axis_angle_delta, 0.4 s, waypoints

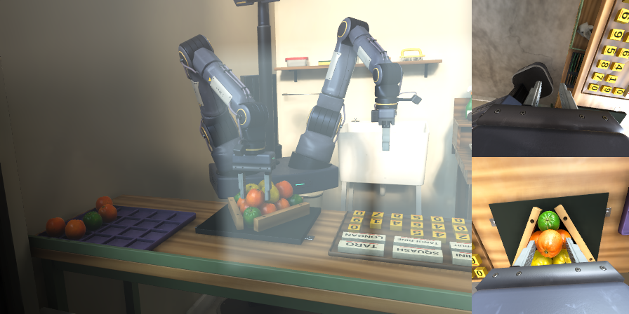R 482 -172 97, 0 0 -100, -54 -84 0, 61. L 374 282 182, 0 0 -100, 88 -47 0, 36. Base. Camera 1615 -421 443, -97 17 -20, 18 98 -5

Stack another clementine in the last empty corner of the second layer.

right position: -0.7 -1.6 3.2; rotation: -0.11 0.21 0.97 0.5
left position: 0.0 0.0 0.0
base: 0.0 0.0 0.0
